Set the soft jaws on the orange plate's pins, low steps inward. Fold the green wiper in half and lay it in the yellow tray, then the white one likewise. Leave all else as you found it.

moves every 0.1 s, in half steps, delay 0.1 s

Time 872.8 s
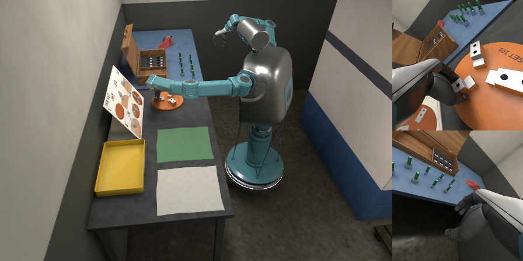C542 R540728751499600500411499546052t515513624i521580625m504580625e630700760 L433762624499600500513500401023t515473625i521436625m504435625e489701557

hold
L500500500
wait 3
R500508481 Lt502485496i500510498
R499518459 Lt501493498i500505499m500502499
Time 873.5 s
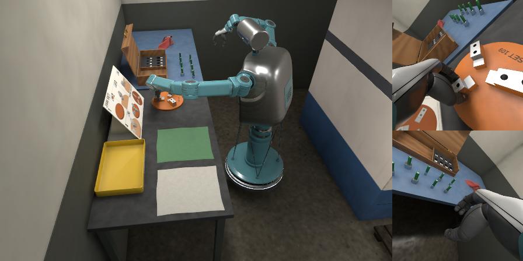C542 R540728751500600500411499546052t515513624i521580625m504580625e630700760 L433762624499600500513500401023t515473625i521436625m504435625e489701557

R497530432500502500500 Lt500501500i499500500m500499500
R497536418499502498500 L500498500t500501500i500499500
R499532424499502498500 L500484500t500501500i500498500m500498500
R499524444 L501464497499500498500t500502500i500498500m500498500
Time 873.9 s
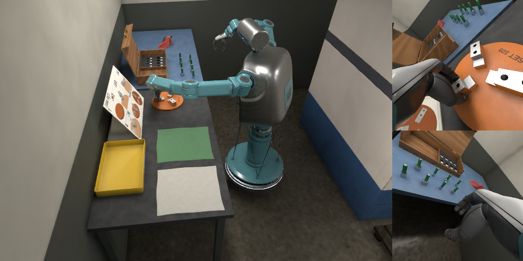C542 R540733738500600500412500547052t515513624i521580625m504580625e625700760 L433761624499600500513500401026t515475625i521434626m504433625e489701557

R500512472 L512436488499492498500t500504500i500496500m500496500
L528420476499482498500t500509499i500491499m500491500
R501500497 L549430454499468498500t500511499i500487499m500488500
L568450438499458498500t500508500i500490500m500491500
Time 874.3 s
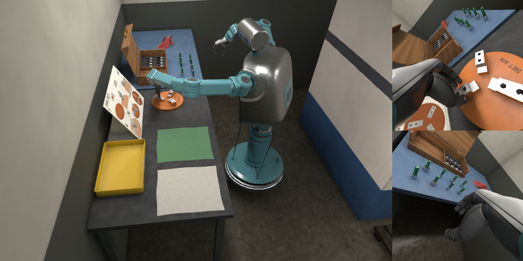C542 R539737731500600500412500548052t515513624i521580625m504580625e621699760 L436750621500600499519499402035t515479625i521429626m504429625e492694552

R500500500 L578460432500454500500i500495500
L578462432500452500500
L578462435501452497500
L574466437501454497500
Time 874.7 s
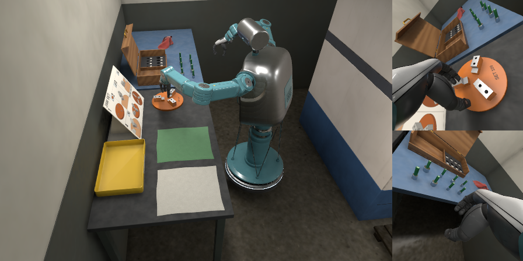C542 R539737730500600500412500547052t515513624i521580625m504580625e621699760 L451740607499600499550500413052t515487624i521420625m504420625e506691530

L558472449499462498500
L540480462497474499500
L521490480497486499500
hold
